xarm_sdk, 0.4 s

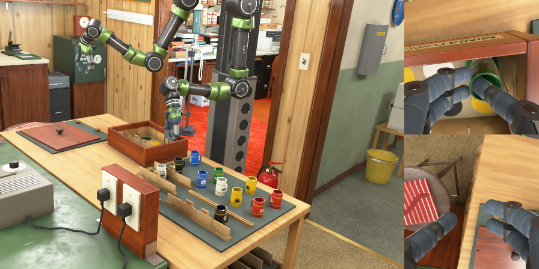R 556 -430 256, 0 0 -100, -44 90 0, 30, tips 0 -24 145, 12 23 146, -12 23 146. L 407 221 71, 0 -4 -100, 13 99 -4, 0, tips 0 7 145, 12 -7 146, -12 -8 146. Base. Camera 1286 1559 675, -58 -74 -34, -80 59 9
right.set_servo_cartesian([556.2, -430.1, 256.2, 179.9, -0.1, -153.8])
right.set_gripper_position(203)
right.move_thumb(0.0, -24.5, 145.0)
right.move_index(11.5, 22.6, 146.3)
right.move_middle(-11.5, 22.8, 146.3)
left.set_servo_cartesian([406.5, 220.9, 70.6, -177.7, 0.4, 172.5])
left.set_gripper_position(0)
left.move_thumb(0.0, 7.4, 144.8)
left.move_index(11.5, -7.5, 145.7)
left.move_middle(-11.5, -7.9, 145.9)
base.move(0.0, 0.0, 0.0)

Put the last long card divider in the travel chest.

right.set_servo_cartesian([556.2, -430.0, 256.2, 179.9, -0.1, -153.8])
right.move_index(11.5, 22.7, 146.2)
right.move_middle(-11.5, 22.9, 146.2)
left.set_servo_cartesian([406.6, 220.9, 70.2, -177.7, 0.4, 172.5])
left.set_gripper_position(54)
left.move_thumb(0.0, 13.2, 145.8)
left.move_index(11.5, -11.7, 146.1)
left.move_middle(-11.5, -11.4, 146.4)
